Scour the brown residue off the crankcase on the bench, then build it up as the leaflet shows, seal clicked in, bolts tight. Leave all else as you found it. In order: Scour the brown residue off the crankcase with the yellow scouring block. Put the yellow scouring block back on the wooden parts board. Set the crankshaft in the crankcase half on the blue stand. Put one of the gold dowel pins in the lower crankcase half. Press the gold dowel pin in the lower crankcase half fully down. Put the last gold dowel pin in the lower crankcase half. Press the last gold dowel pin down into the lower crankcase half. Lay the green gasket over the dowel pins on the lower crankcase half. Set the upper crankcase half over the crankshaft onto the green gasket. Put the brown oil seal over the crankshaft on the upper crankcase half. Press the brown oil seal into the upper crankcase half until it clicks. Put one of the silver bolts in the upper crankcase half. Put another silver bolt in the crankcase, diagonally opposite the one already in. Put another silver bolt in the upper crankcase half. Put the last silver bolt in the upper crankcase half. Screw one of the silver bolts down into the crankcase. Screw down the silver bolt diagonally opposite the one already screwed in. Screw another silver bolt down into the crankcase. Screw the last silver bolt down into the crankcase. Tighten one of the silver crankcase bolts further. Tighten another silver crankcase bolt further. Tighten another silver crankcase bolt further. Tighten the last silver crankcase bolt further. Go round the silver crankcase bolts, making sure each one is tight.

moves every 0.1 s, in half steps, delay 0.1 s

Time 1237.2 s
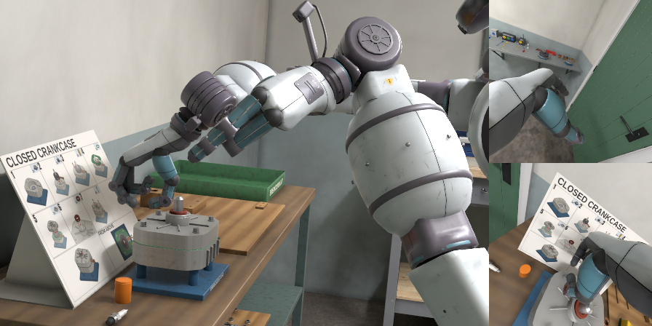C510 R453592629501600500402501521009t524537633i526579635m509554593e538535723 L490537503422561513514496599068t521502653i521382655m509446593e584596475

R503534501
R502520499
hold
hold
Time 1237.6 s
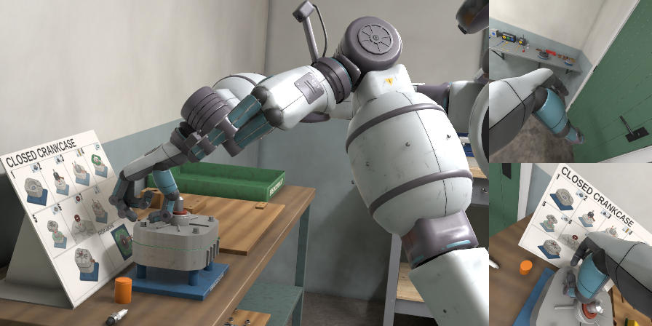C510 R454598629501600500402501521009t524537633i526579635m509554593e538540724 L490537503422561513514496599068t521502653i521382655m509446593e584596475

hold
hold
hold
R499498503
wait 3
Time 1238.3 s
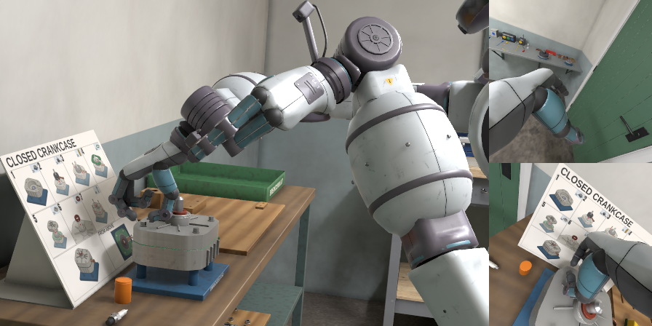C510 R454598629500600500402500521009t524537633i526579635m509554593e538540724 L490537503422561513514496599068t521502653i521382655m509446593e584596475

R500506500
R501510497e499498498
R501512497
R499510498
hold
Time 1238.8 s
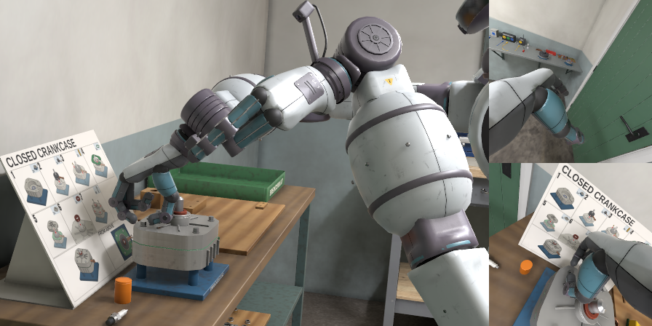C510 R454599629500600500402500521009t524537633i526579635m509554593e538540724 L490537503422561513514496599068t521502653i521382655m509446593e584596475

hold
hold
hold
R500500500501498502500
R500498500
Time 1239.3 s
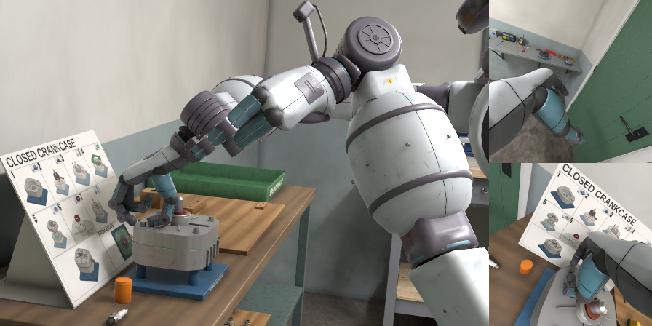C510 R454600629500600500402500521009t524537633i526579635m509554593e538540723 L490537503422561513514496599068t521502653i521382655m509446593e584596475

hold
hold
R500498500
hold
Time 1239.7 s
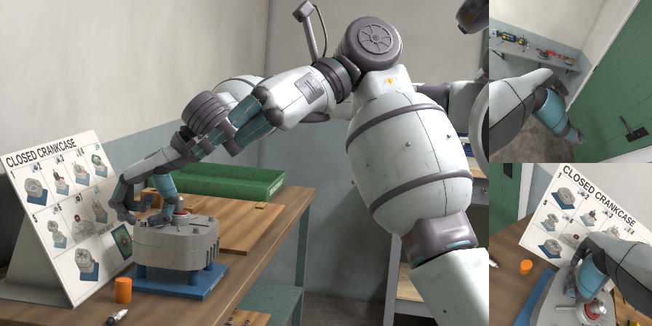C510 R454600629499600500402499520009t524537633i526579635m509554593e538540724 L490537503422561513514496599068t521502653i521382655m509446593e584596475

hold
hold
R501502502500502500500t500501500i500498500
R501504502499502498500t500504500i500495500
R500502500501502497500
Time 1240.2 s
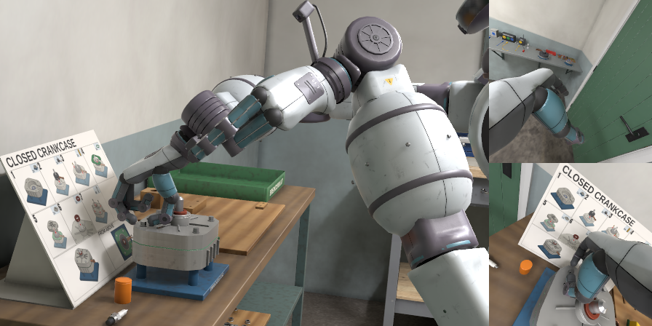C510 R454600629500600500402500521009t524538633i526578635m509554593e538540724 L490537503422561513514496599068t521502653i521382655m509446593e584596475

R500500500502502499500t500504500i500495500
R500500500500502500500i500495500
R500500500500506500500t500502500i500495500
R500500500500522500500t500503500i500495500
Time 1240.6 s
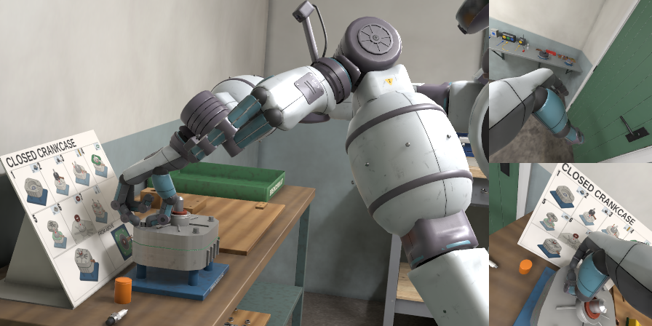C510 R454600629501600500403500522001t524542633i527572635m509554593e538540723 L490537503422561513514496599068t521502653i521382655m509446593e584596475

R502498499500534500500t500498500i500498500
R502500499500528500500t501505498i501495497m500500499
Rt502511494i503489493m500500496
Rt502517491i503484490
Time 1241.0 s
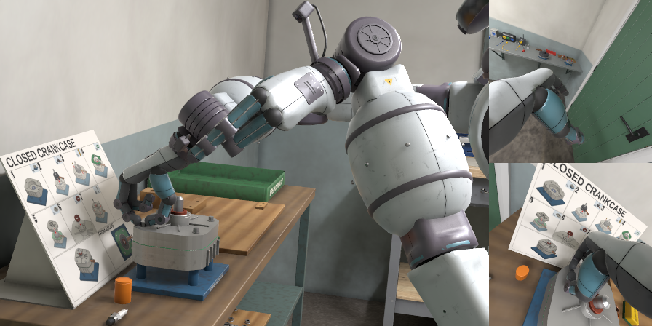C510 R454600629500600500408500539000t524543633i527569635m509554592e536541719 L490538503422561513514496599068t521502653i521382655m509446593e584596475

Rt502515492m500500496
Rt501515493i501485492m500500496
R499500498500510500500t502516492i500484491m500500496e494492490
R499500498500530500500t502514493i500485491m500500496e488494470
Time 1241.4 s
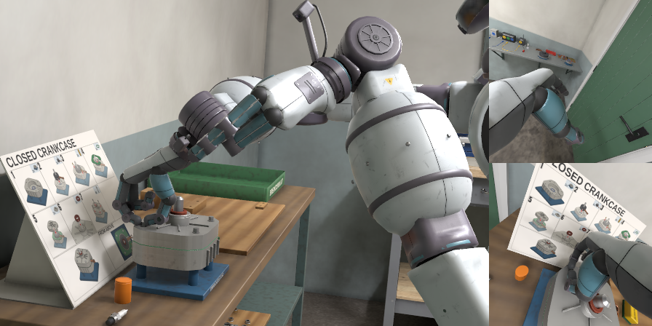C510 R454600629500600500408500540000t524545632i529569635m509554586e536541719 L490537503422561513514496599068t521502653i521382655m509446593e584596475

R501500502500534500500t504515492m500500496
R501500502502520499500t505516492i504483490m500500496
Ri504483489m500500496
Rm500501497
